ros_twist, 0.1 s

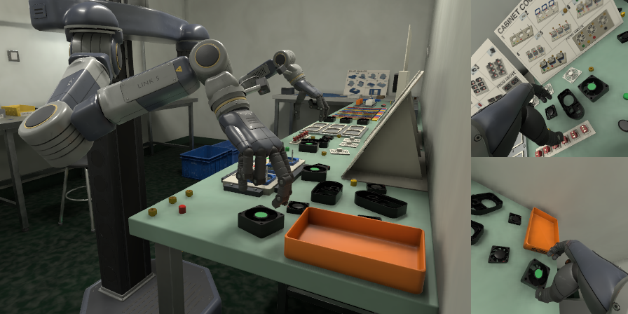R 569 -309 68, 0 0 -100, 93 -36 0, 72, tips 15 3 124, 24 90 125, 6 90 125, -10 41 66, -21 39 59. L 452 404 97, 0 0 -100, -100 1 0, 72, tips 15 -3 124, 24 -90 125, 7 -91 125, -10 -40 66, -22 -39 60. Base. Camera 775 -791 267, -45 85 -26, 88 47 0

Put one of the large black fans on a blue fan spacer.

right_twist: {linear: {x: -0.004, y: 0.014, z: -0.100}, angular: {x: 0.00, y: 0.00, z: 0.18}}
right_gripper: {position: 0.072}
right_thumb: {thumb_x: 0.000, thumb_y: 0.000, thumb_z: 0.000}
right_index: {index_x: 0.000, index_y: 0.000, index_z: 0.000}
right_middle: {middle_x: 0.000, middle_y: 0.000, middle_z: 0.000}
right_ring: {ring_x: 0.000, ring_y: 0.000, ring_z: 0.000}
right_little: {little_x: 0.000, little_y: 0.000, little_z: 0.000}
left_twist: {linear: {x: 0.000, y: 0.000, z: 0.000}, angular: {x: 0.00, y: 0.00, z: 0.00}}
left_gripper: {position: 0.073}
left_thumb: {thumb_x: 0.000, thumb_y: 0.000, thumb_z: 0.000}
left_index: {index_x: 0.000, index_y: 0.000, index_z: 0.000}
left_middle: {middle_x: 0.000, middle_y: 0.000, middle_z: 0.000}
left_ring: {ring_x: 0.000, ring_y: 0.000, ring_z: 0.000}
left_little: {little_x: 0.000, little_y: 0.000, little_z: 0.000}
cmd_vel: {linear: {x: 0.000, y: 0.000}, angular: {z: 0.00}}
